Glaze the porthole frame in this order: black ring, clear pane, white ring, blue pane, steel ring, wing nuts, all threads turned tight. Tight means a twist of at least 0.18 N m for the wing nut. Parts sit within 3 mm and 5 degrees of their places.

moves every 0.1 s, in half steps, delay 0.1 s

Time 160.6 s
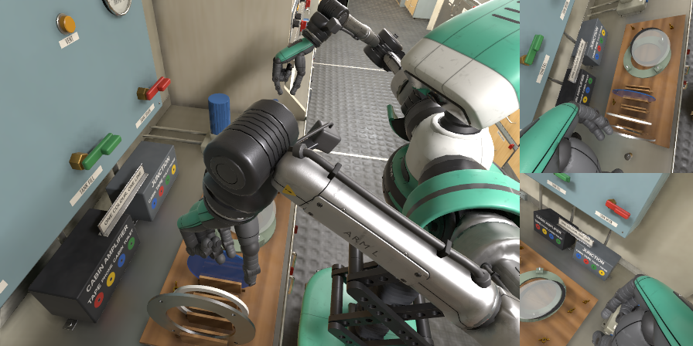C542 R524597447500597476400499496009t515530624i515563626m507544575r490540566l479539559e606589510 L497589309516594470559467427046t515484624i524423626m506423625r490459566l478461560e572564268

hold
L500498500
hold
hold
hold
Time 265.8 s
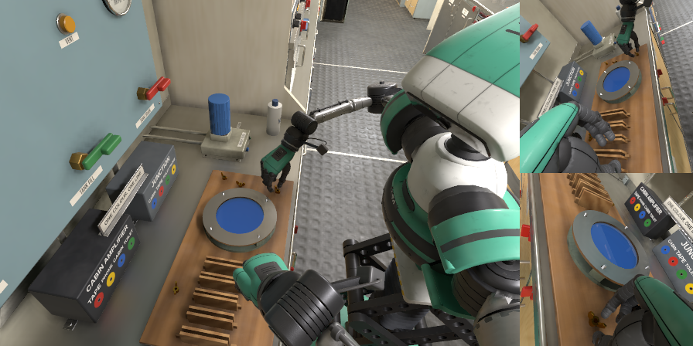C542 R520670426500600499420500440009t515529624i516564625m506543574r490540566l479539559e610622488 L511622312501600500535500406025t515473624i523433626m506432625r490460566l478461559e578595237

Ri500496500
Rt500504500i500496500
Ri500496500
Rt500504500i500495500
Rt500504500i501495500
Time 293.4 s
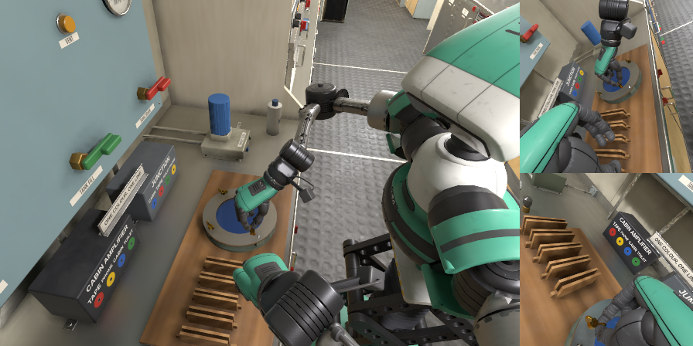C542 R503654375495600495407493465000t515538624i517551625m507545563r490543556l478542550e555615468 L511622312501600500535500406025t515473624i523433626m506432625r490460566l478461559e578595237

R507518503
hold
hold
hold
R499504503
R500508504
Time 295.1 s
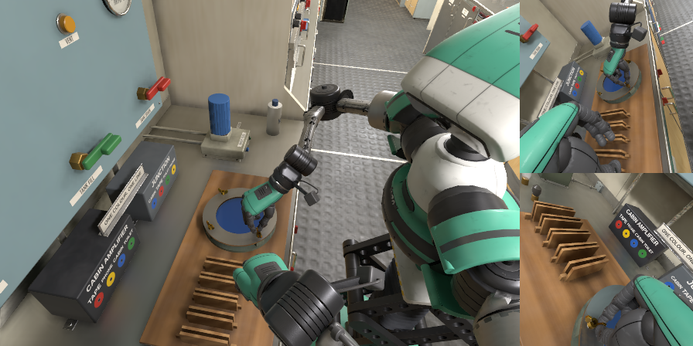C542 R506661377496600495407494463000t515538624i517552625m507545563r490543556l478542550e558618470 L511622312501600500535500406025t515473624i523433626m506432625r490460566l478461559e578595237

Rt500498500i500502500
Rt501498500i500502500
Rt500494500i499507500m500500502r500499501l500499501
Rt500489500i498513500r500499502l501497503
Rt500486500i499516500m500499507r500498506l500499504
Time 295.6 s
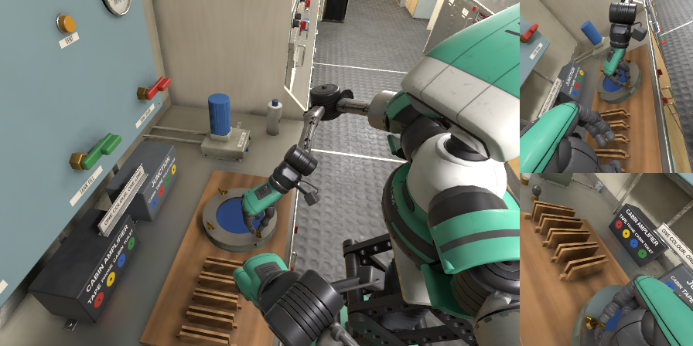C542 R506661377496600495407494463001t515534624i516555625m507545563r490543556l478542551e558618470 L511622312501600500535500406025t515473624i523433626m506432625r490460566l478461559e578595237

Rt500491500i499512500m500497506r500499504l500499503
Rm500499506l500499505
Rm499500505r500498503
R500498500i500501500r500498503l501500504
R500484500m500500502r500499503
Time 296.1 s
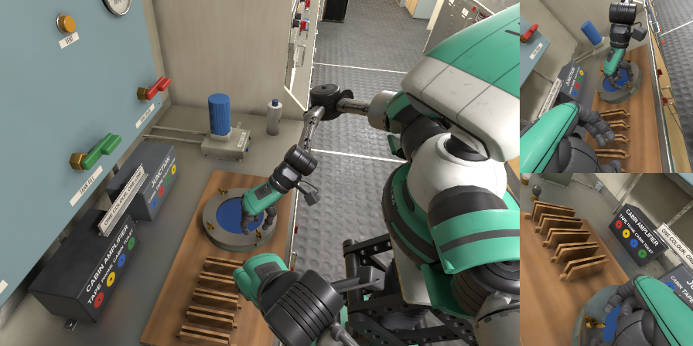C542 R506661377496600495407494463021t515522624i515572625m507543571r490541561l478539556e558618470 L511622312501600500535500406025t515473624i523433626m506432625r490460566l478461559e578595237

R500470500m500500501
R500462500r500501501
R502466499r500501501
R500478500r500501501
R500492500
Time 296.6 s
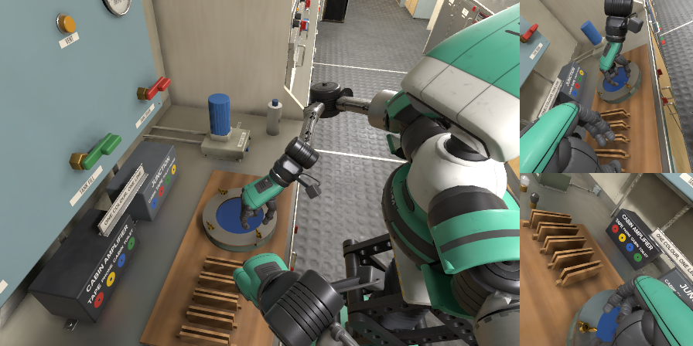C542 R505655377496600495407494463022t515521624i515573625m506543574r490540565l479539559e557615470 L511622312501600500535500406025t515473624i523433626m506432625r490460566l478461559e578595237

hold
hold
R503500501502486499500
R508502502505472497500
R511502503507462496500
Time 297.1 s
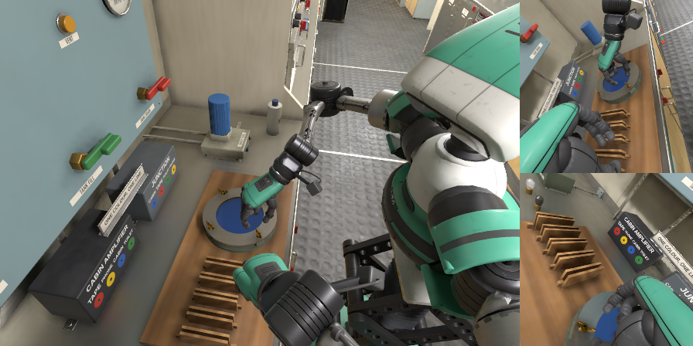C542 R506653377497600496410495458022t515521624i515573625m506543574r490540566l479539559e557615471 L511622312501600500535500406025t515473624i523433626m506432625r490460566l478461559e578595237

R511504503507458496500
R508508502505464497500e508488509
R505512501502474496500
hold
R503504501
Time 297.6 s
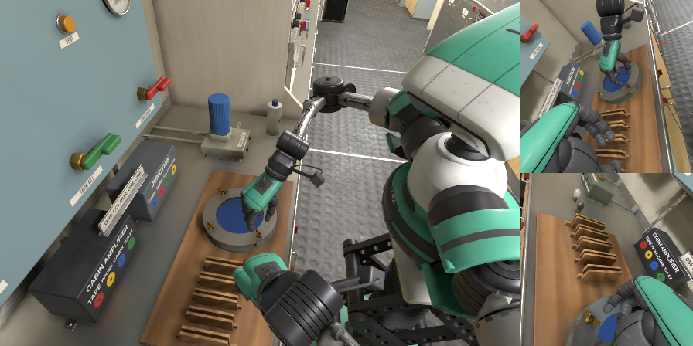C542 R508655378501600500425500433022t515521624i515573625m506543574r490540566l479539559e559612473 L511622312501600500535500406025t515473624i523433626m506432625r490460566l478461559e578595237

R501500502500500500500
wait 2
R502518499
R503536501
R504532511
R504512521
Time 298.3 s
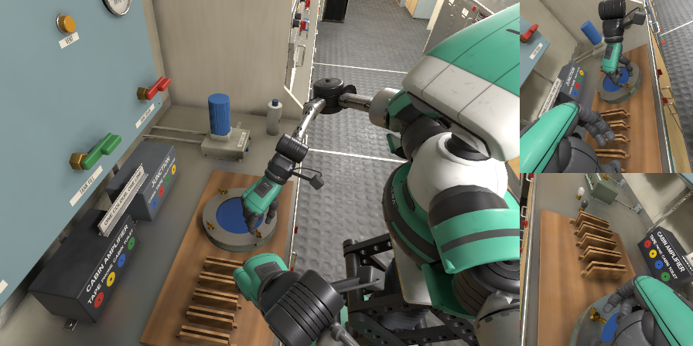C542 R509659378501600500426501433022t515521624i515573625m506543574r490540566l479539559e560614473 L511622312501600500535500406025t515473624i523433626m506432625r490460566l478461559e578595237

R510500524
R520498521
R528498511
R529500501i500495500
R526500489
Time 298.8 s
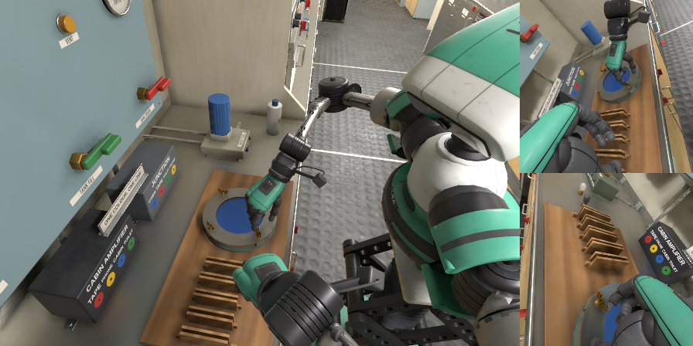C542 R511661382500600500426500433024t515521624i515576626m506543574r490540566l479539559e565614477 L511622312501600500535500406025t515473624i523433626m506432625r490460566l478461559e578595237

R524500481i501493500
R518500468i502492499
R508500463
R495500465i502495499
R481502476
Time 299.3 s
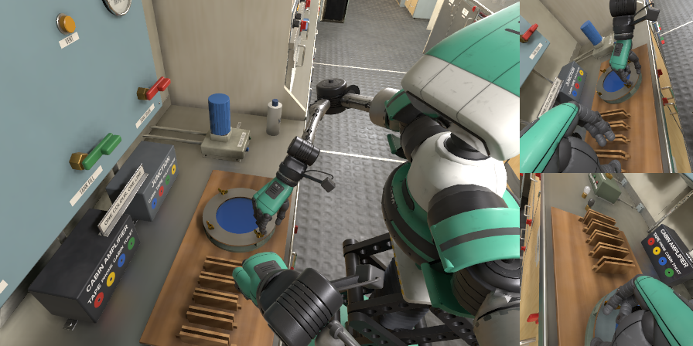C542 R516660378500600500425500434019t515521624i515568625m506543574r490540566l479539559e563616475 L511622313501600500534500406025t515473624i523433626m506432625r490460566l478461559e578595237

R472502489i500503501
R469502500i500505501e489494493
R471500510i499507502
R477500521i499508501
R487500529i498507501
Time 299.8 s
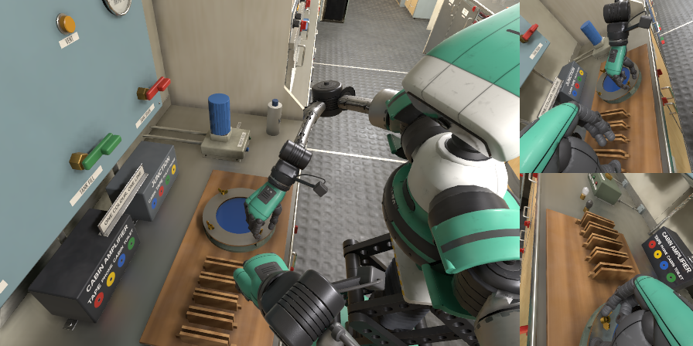C542 R510661376501600500426501433019t515522624i517567625m506543574r490540566l479539559e559615472 L511622312501600500535500406025t515473624i523433626m506432625r490460566l478461559e578595237

R496500533i498505500
R509500530
R519500524
R529500513i499497500
R530500503i500494500
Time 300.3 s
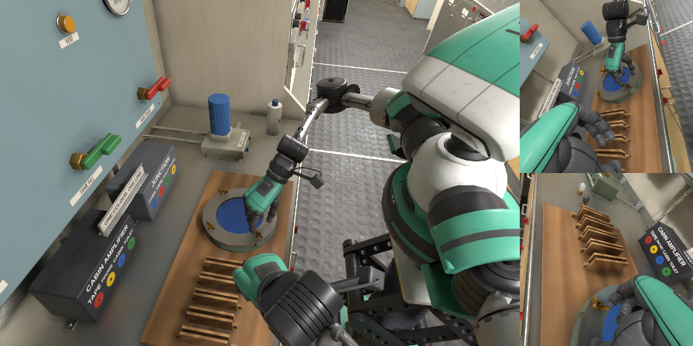C542 R510661382501600500426500433024t515522624i515578626m506543574r490540566l479539559e564614476 L511622312501600500535500406025t515473624i523433626m506432625r490460566l478461559e578595237

R529500490i500492500
R525500480i501491499
R518500468i502491499
R508500463i502493499
R495500465
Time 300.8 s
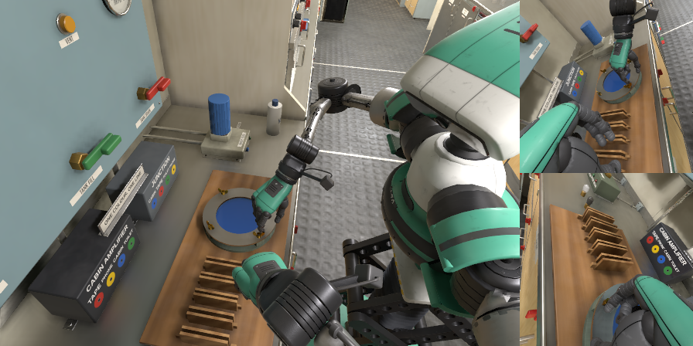C542 R515661380500600500425500434022t515521624i514573625m506543574r490540566l479539559e564615476 L510622313501600500534500406025t515473624i523433626m506432625r490460566l478461559e578595237

R483502475
R474502488i500503501
R469502500i500505501
R471500510i499506501e497488502
R477500521i499508501e505488509
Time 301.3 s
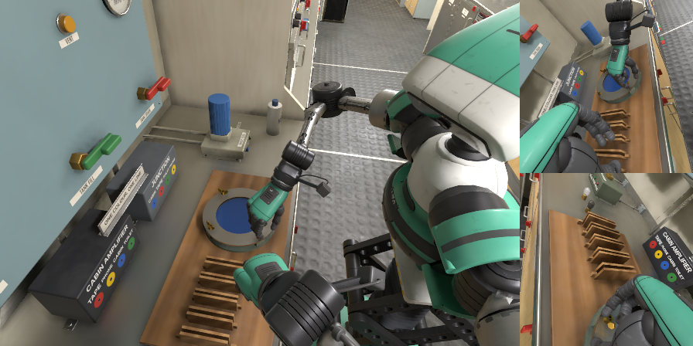C542 R512661375501600500426501433018t515522624i516566625m506543574r490540566l479539559e560616472 L511622312501600500535500406025t515473624i523433626m506432625r490460566l478461559e578595237

R487500529i498507501
R495502534i498506500
R509500530
R519500524i499499500
R527500514i499496500
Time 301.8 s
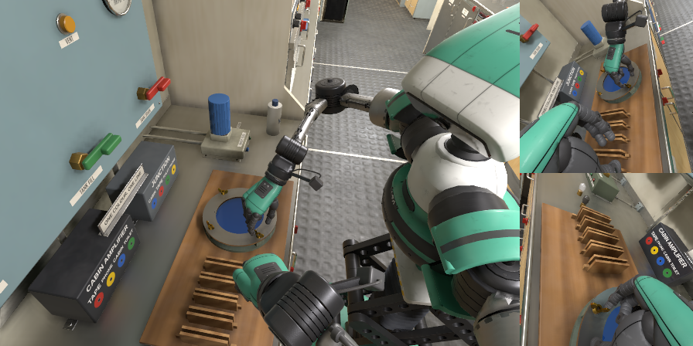C542 R509661380501600500426500433023t515522624i515577626m506543574r490540566l479539559e563614475 L511622312501600500535500406025t515473624i523433626m506432625r490460566l478461559e578595237

R530500503i500494500
R529500490i501492499
R525500480i502491499
R518500468i502491499
R509500464i502493500
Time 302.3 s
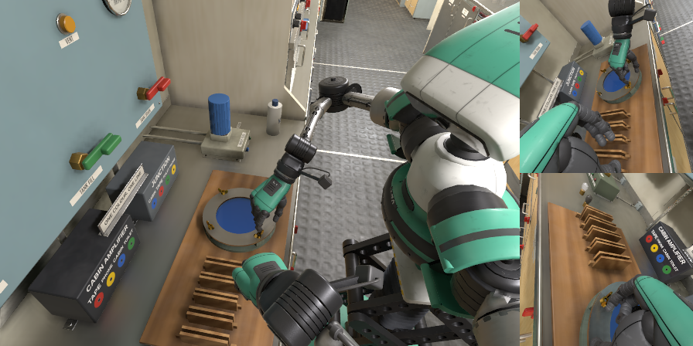C542 R515661382500600500425500434023t515521624i514575625m506543574r490540566l479539559e565615477 L510622313501600500534500406025t515473624i523433626m506432625r490460566l478461559e578595237

R497500464i502494500
R483502475
R473502486i500503501
R469500500i499505501
R472500512i499507501
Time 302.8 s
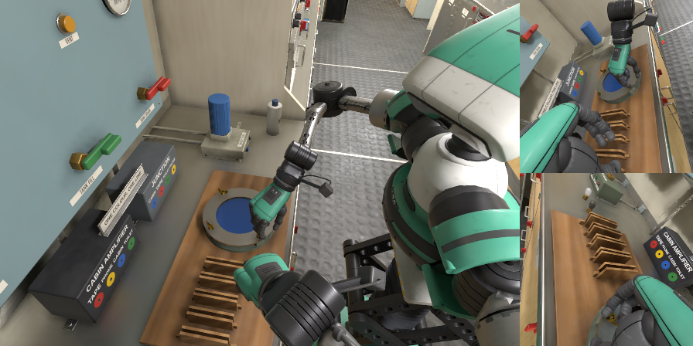C542 R513661375501600500426501433018t515521624i516565625m506543574r490540566l479539559e560616472 L511622312501600500535500406025t515473624i523433626m506432625r490460566l478461559e578595237

R477500521i499507501
R485500530i498507501
R495502534i498505500
R507502531i498502500
R519500524i499499499
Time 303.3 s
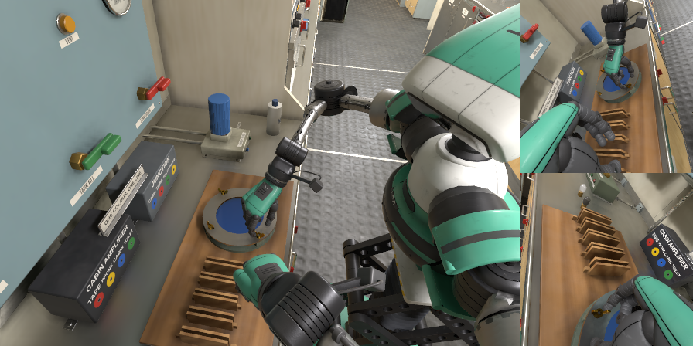C542 R509661379501600500426500433023t515522624i515575626m506543574r490540566l479539559e562615474 L511622312501600500535500406025t515473624i523433626m506432625r490460566l478461559e578595237

R527498514
R530500503i500495499e512490512
R529500490i501493499e501496502
R525498480i501491500
R518500468i502491500
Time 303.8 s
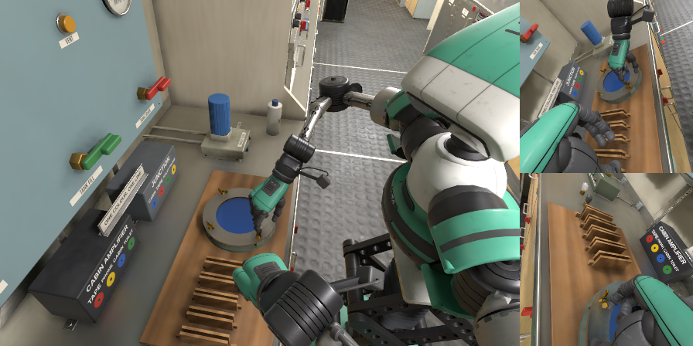C542 R514661382500600500425500434024t515521624i513578625m506543574r490540566l479539559e566614477 L511622312501600500535500406025t515473624i523433626m506432625r490460566l478461559e578595237

R509500464i502493500
R497502464i502494499
R482500474
R471500487i500503500
R471500499i499505501
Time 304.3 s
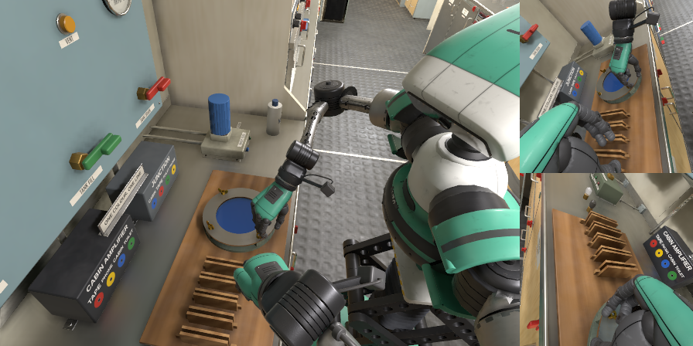C542 R514661375501600500425501433018t515521624i516565624m506543574r490540566l479539559e561616473 L511622312501600500535500406025t515473624i523433626m506432625r490460566l478461559e578595237

R479500504i499507502
Ri499508502
Ri499507501
hold
Ri498505500
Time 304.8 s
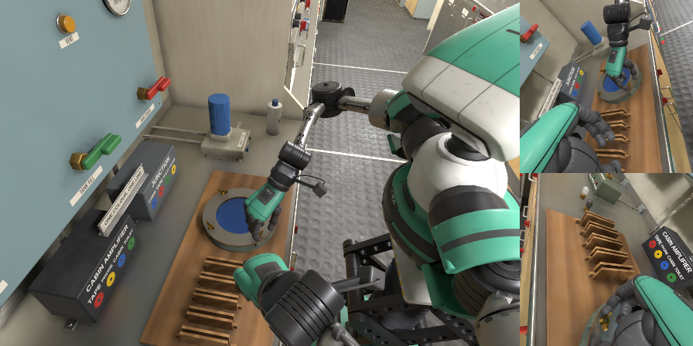C542 R510661375501600500426501433020t515522624i516570626m506543574r490540566l479539559e559616471 L511622312501600500535500406025t515473624i523433626m506432625r490460566l478461559e578595237

hold
R496500505
R492500507i499503500
R492500510
R493500511
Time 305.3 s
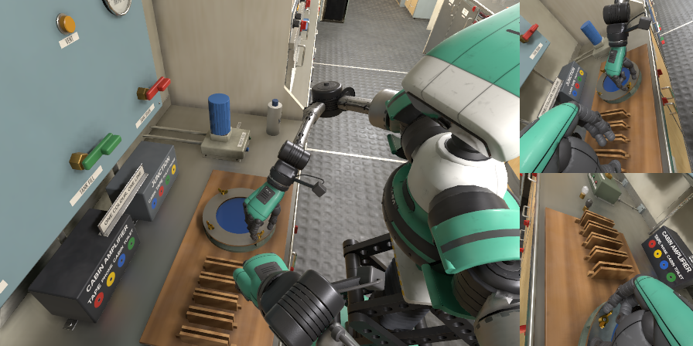C542 R510661376501600500426501433022t515522624i515573625m506543574r490540566l479539559e559616472 L511622312501600500535500406025t515473624i523433626m506432625r490460566l478461559e578595237

R492500514
R494500513i499501500
R497500514i499500500
R499500514i499498500
R502500515
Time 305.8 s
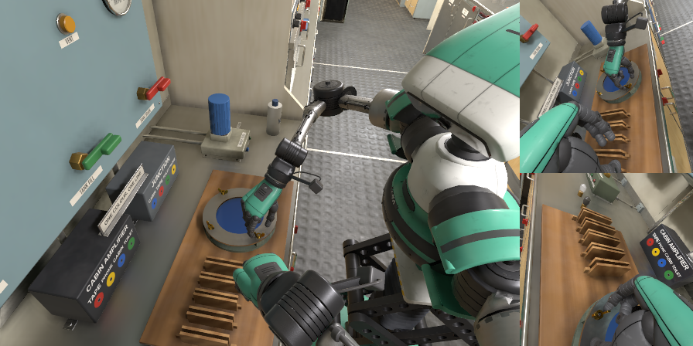C542 R509661378501600500426500433023t515521624i515576626m506543574r490540566l479539559e561616473 L511622312501600500535500406025t515473624i523433626m506432625r490460566l478461559e578595237

R504500514i500496500
R506502513
R506502513i500494499
R509500511
R511500510i500493499
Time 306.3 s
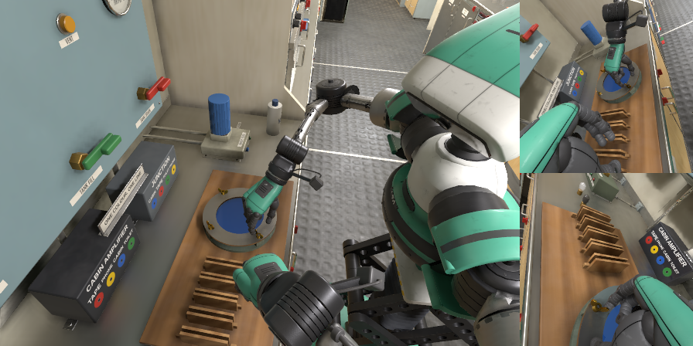C542 R509661381500600500426500433024t515521624i515576626m506543574r490540566l479539559e563615475 L511622312501600500535500406025t515473624i523433626m506432625r490460566l478461559e578595237

R514500508500500500500i501492499
R516500507i501491499
R516500504
R517500501i501490498
R518500499i501489498
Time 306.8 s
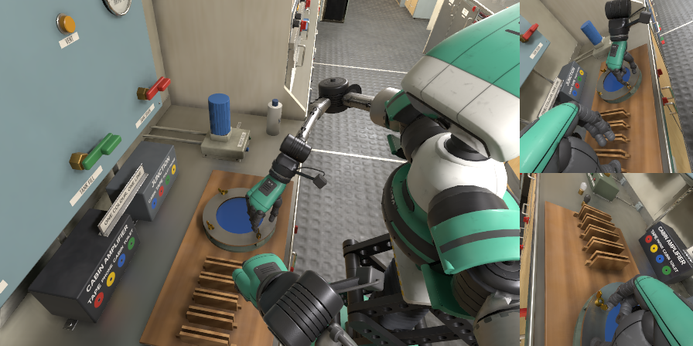C542 R511661382500600500426500433024t515521624i514576626m506543574r490540566l479539559e565615477 L510622312501600500535500406025t515473624i523433626m506432625r490460566l478461559e578595237

R500498500500500500500i502488498
hold
Ri502490499
R504500500
Ri501495500
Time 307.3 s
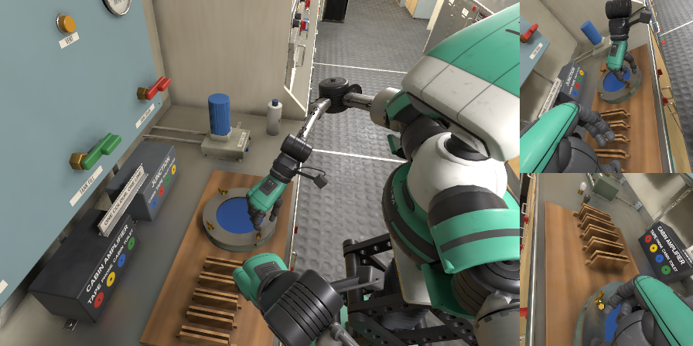C542 R512661383500600500425500433020t515521624i515569625m506543574r490540566l479539559e565615477 L511622312501600500534500406025t515473624i523433626m506432625r490460566l478461559e578595237

Ri501497500
R503498498i500499500
R503482498
R499462498i501500500
R468460498i500501500
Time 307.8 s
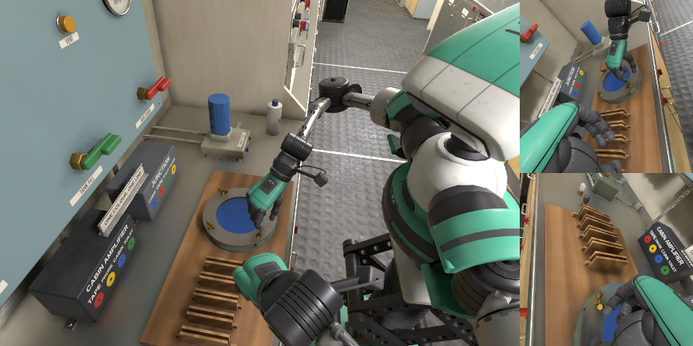C542 R512659383500600500425500433019t515522624i515567625m506543574r490540566l479539559e565615477 L511622312501600500535500406025t515473624i523433626m506432625r490460566l478461559e578595237

R431474498i500504500
R401490499i499504500
R388498500
R391500501i499502500e454494458
R401500499
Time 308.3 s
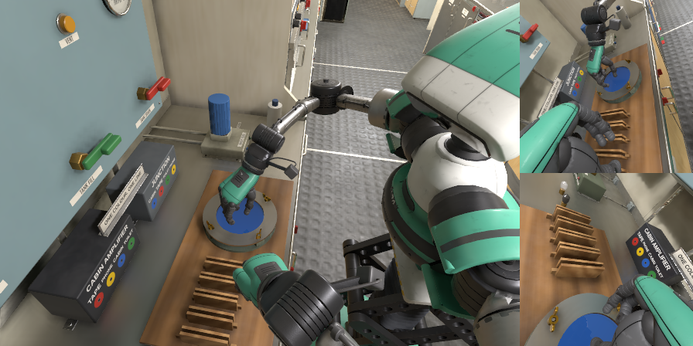C542 R494654382501600500426500433021t515522624i515571625m506543574r490540566l479539559e557613471 L511622312501600500535500406025t515473624i523433626m506432625r490460566l478461559e578595237

R426502501
R451508499500500500500
R474508499
hold
hold
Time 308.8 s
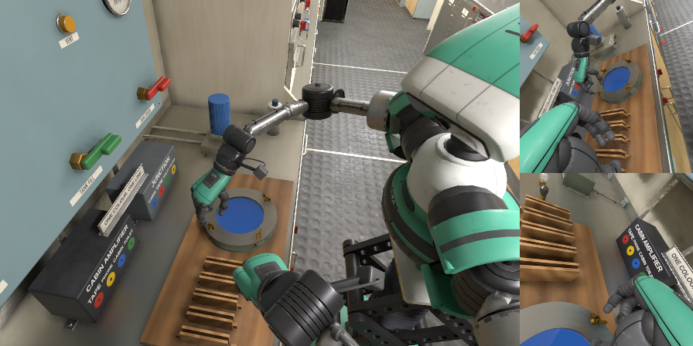C542 R477656382501600500426501433021t515522624i515572625m506543574r490540566l479539559e550613463 L511622312501600500535500406025t515473624i523433626m506432625r490460566l478461559e578595237

hold
R499518503
R498532504499500503500
R496530512
R496510521
